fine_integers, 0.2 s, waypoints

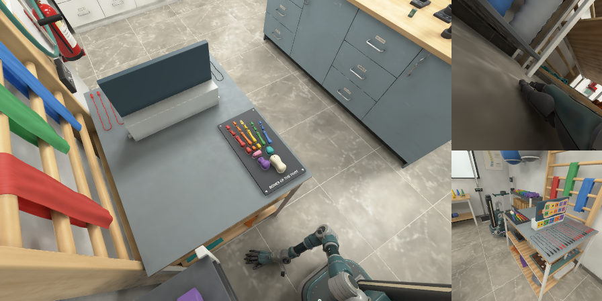R 272 -455 -37, 45 -27 -85, 73 -44 52, 27, tips 65 91 86, 32 132 109, 6 133 120, -20 123 115, -43 100 102. Base. Camera 453 -490 1692, -24 -42 -88, -84 54 -2
27193,-45468,-3696,22989,12906,3640,2665,6455,9073,8554,3217,13195,10870,597,13282,11975,-2018,12292,11528,-4331,9952,10179,0,0,0

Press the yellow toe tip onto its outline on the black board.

27129,-45422,-3815,23042,12916,3643,2560,6472,9111,8497,3315,13418,10596,612,13121,12056,-1972,12151,11632,-4252,9815,10304,-279,352,-15
